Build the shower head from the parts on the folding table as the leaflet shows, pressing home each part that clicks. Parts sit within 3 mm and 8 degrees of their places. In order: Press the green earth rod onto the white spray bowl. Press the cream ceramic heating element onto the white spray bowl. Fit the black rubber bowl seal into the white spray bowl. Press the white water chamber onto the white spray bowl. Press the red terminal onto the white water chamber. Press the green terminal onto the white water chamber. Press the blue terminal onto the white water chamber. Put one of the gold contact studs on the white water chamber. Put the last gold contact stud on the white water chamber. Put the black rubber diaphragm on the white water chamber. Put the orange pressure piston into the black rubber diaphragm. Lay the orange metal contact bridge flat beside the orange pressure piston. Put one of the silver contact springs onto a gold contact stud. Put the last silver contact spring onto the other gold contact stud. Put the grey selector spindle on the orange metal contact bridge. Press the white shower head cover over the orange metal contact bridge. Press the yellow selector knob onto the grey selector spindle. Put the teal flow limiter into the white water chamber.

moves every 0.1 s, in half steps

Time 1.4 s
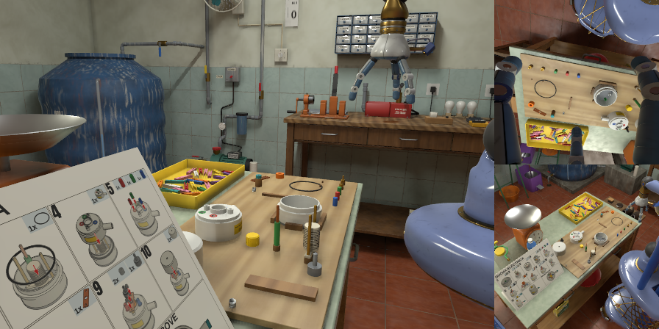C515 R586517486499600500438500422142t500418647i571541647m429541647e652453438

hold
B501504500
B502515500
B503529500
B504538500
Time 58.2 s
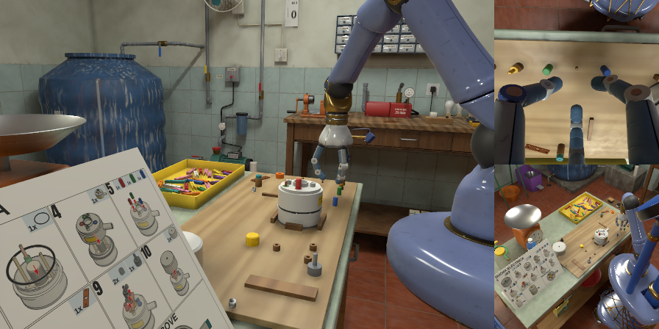C515 R561576503501600499425500433043t500470646i526515646m474515646e575464437

R543536561502500501500e489530554
R532526545e495522540
R517514525e499512522
Re499504506
hold
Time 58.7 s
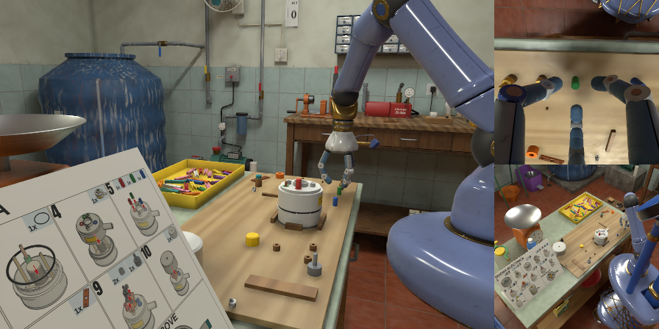C515 R567581511501600500425500433043t500470646i526515646m474515646e574469446

hold
hold
hold
R502512501t500505500i496498500m504498500
R503522503t500510500i491495500m509495500
R503526503t500511500i490495500m510494500
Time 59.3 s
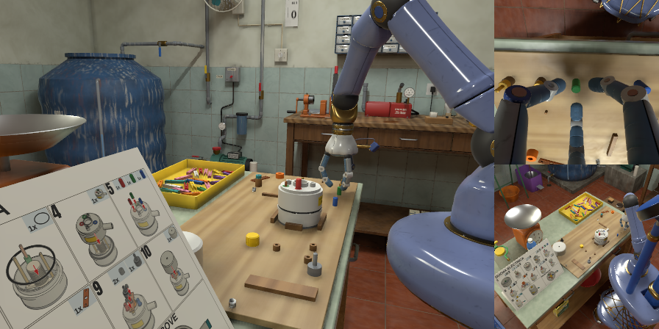C515 R567584511501600500425500433031t500477646i521512646m479512647e573470447

R502520501t500511500i490494500m510494500
Ri493496500m507496500
Rt500503499i496497498m505497498
R500500500t500501500i499499500m502499500
hold
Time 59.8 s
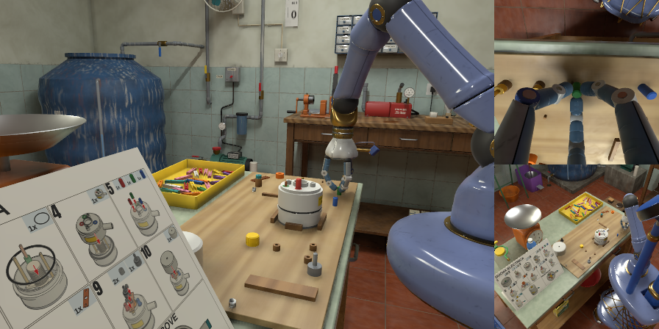C515 R567586511501600500425501433013t500486646i513507646m488507646e573471449

Rt500504499i495497498m505497498
Rt500501500i499500500m501499500
Ri499500500m501499500
Rt500504498i494497497m506497497
R500496500t500508496i489494494m512494493
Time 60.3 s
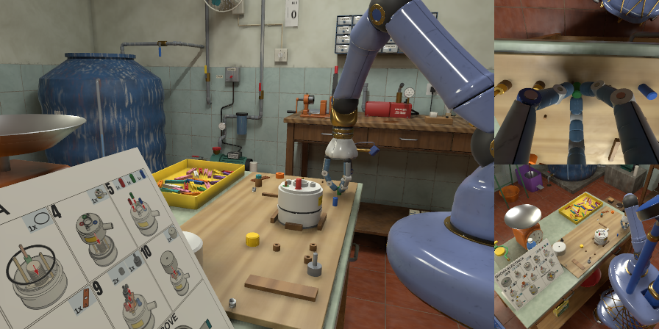C515 R567586511501600500425501433009t500487646i511507646m489506646e573471449

R500484500t500510495i488493493m513493492
R497470497t500509496
R484458482t500508496
R470452464
R453452448e500472443
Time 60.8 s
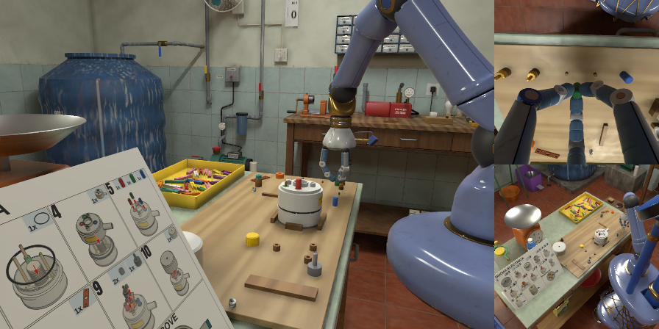C515 R563577506500600501425501433008t500488645i511506645m490505645e575467443

R443452437e500474436
R439456431
R437458430
R435460429499500497500
R436462427
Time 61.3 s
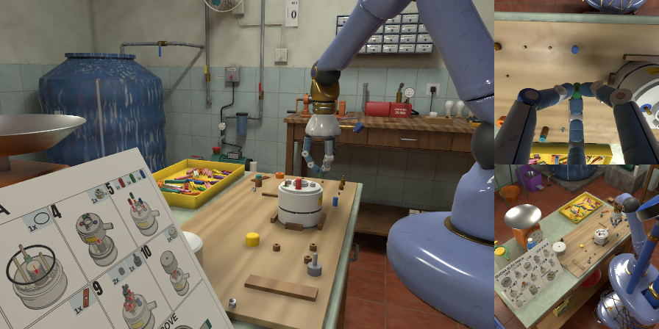C515 R547565488501600501425502434008t500488645i511506645m490505645e577460427

R436464427
R436466427e506490457
R434468428
R434470428
R434476427498500499500
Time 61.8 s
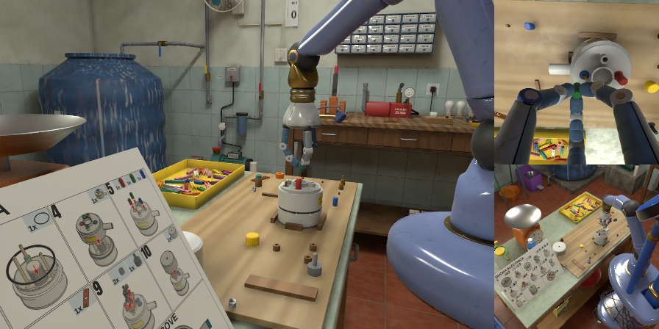C515 R530557469502600501425502434008t500488645i511506645m490505645e579458416

R437484430
R452504446500500500500
R473518468500500500500
R489516486
R495506496
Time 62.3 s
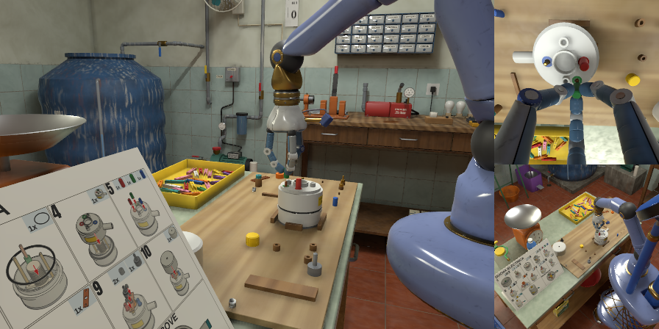C515 R521558458503600501425502434008t500488645i511506645m490505645e576459412

hold
hold
R499504502i489493494m511494494
R499508502
R502512501
R502514501
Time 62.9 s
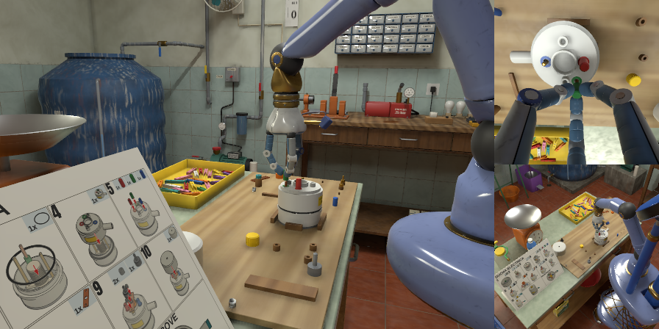C515 R521560458502600500425502434008t500488645i511506645m490505645e575459412

R500516500
R500516500e487508494
R500510500e490506493
Re496502498
hold
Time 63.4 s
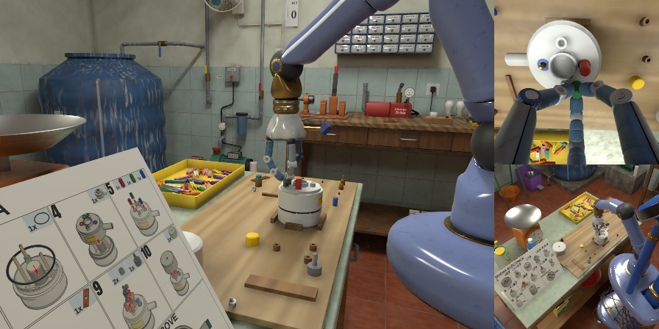C515 R521563458502600500425502434008t500488645i511506645m490505645e573460412

hold
R500508500t500512493i484490489m516492490
R500516500t500513493i483490489m517491489
R500520500i483490489
R500524500
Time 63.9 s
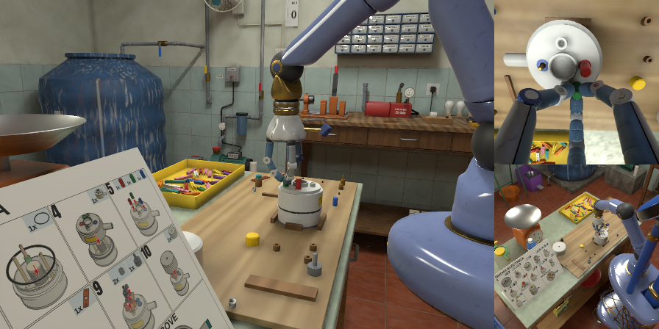C515 R521564459502600501425502434007t500489644i511506645m491505645e573461412

Rm517490489
hold
R501512498
R501502498
R500496500
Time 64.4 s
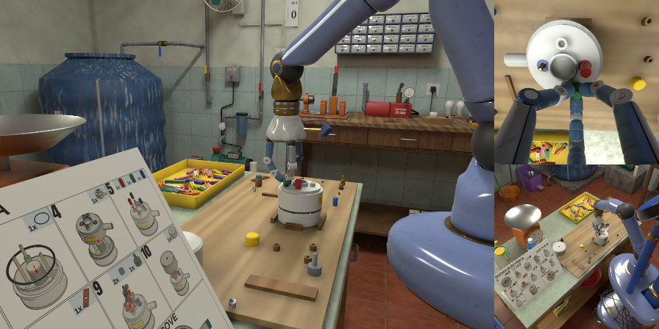C515 R521564458502600501425502434007t500489645i511506645m490505645e573461412

R500490500
Ri483491489m517491489
Rt500514492
R500496500
hold
Rt500511494i487493492m513493492
R500498500t500504499i495498498m505498498
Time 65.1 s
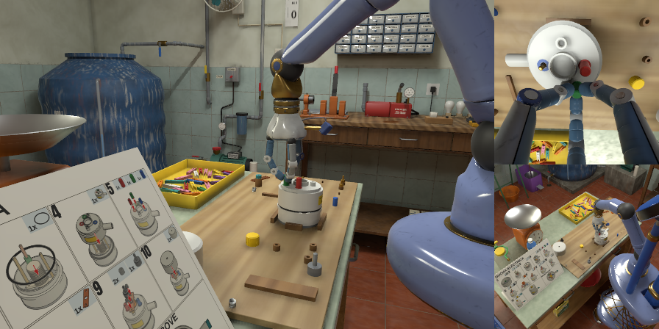C515 R521563458502600500425502434007t500488645i511506645m491505645e574460412

R500500500t500499500i501500500m499500500
Rt500499500i501501500m499500500
R500500500t500498499i501501499m499501499
Rt500498499i501501499m499501499
Rt500494500i505503500m494504500
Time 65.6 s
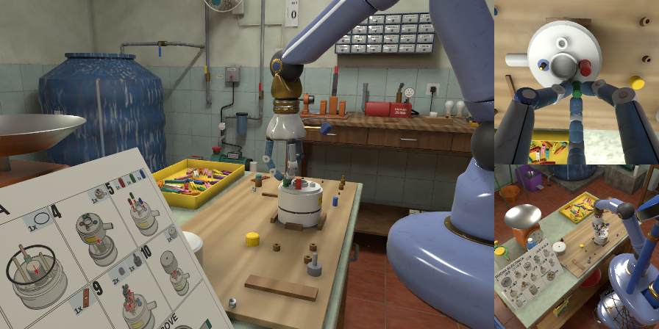C515 R521563458502600500425502434013t500485645i513507645m488506645e574460412

Rt500497501i503502501m496503501
Rt500493501i506504501m493504501
Ri504503501m495503501
hold
hold
